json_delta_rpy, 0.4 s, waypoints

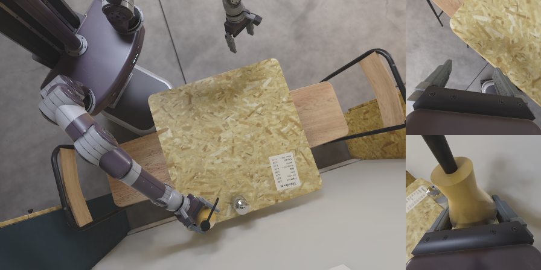R 705 -353 883, 85 -10 -52, -11 -99 0, 84. L 500 336 880, 38 -11 -92, -27 -96 1, 94. Camera 591 -178 1855, -5 10 -99, 89 46 0

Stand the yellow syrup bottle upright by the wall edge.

{"right": {"position": {"x": -2.8, "y": 1.5, "z": -7.0}, "rotation": {"roll": 0.0, "pitch": 0.1, "yaw": -0.1}, "grip": 0.78}, "left": {"position": {"x": -0.6, "y": 0.5, "z": 0.2}, "rotation": {"roll": -0.1, "pitch": 0.0, "yaw": 0.0}}}
